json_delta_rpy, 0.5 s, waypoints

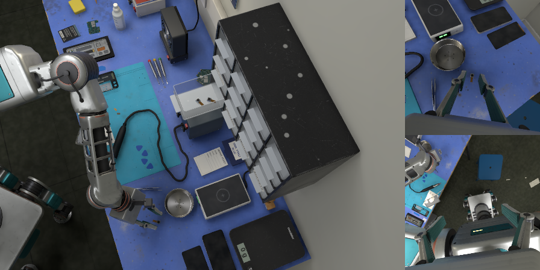R 337 59 498, 0 0 -100, 0 -100 0, 144. L 680 265 44, 50 5 -87, 9 -100 0, 36. Camera 842 144 1339, -10 33 -94, 91 40 5

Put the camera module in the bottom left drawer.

{"right": {"position": {"x": 0.1, "y": 0.0, "z": -0.1}}, "left": {"position": {"x": 12.5, "y": 0.3, "z": -23.3}, "rotation": {"roll": -0.3, "pitch": -0.4, "yaw": 4.6}, "grip": 0.15}}
